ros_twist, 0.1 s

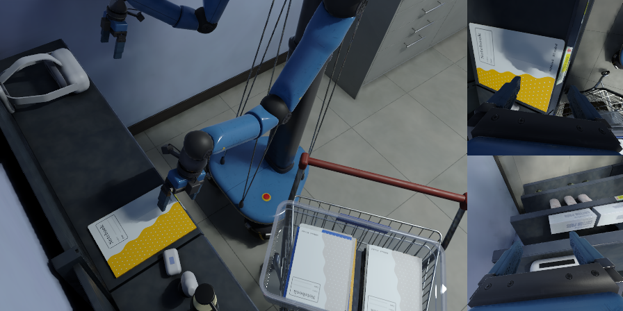R 532 -390 1088, 34 0 -94, 0 100 0, 94. L 661 280 1076, 34 0 -94, -94 0 -34, 94. Camera 897 768 2095, -37 -42 -83, -81 59 6

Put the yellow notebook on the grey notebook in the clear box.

right_twist: {linear: {x: 0.000, y: 0.000, z: 0.000}, angular: {x: 0.00, y: 0.00, z: 0.00}}
right_gripper: {position: 0.094}
left_twist: {linear: {x: 0.011, y: -0.002, z: -0.061}, angular: {x: 0.00, y: 0.00, z: 0.00}}
left_gripper: {position: 0.094}
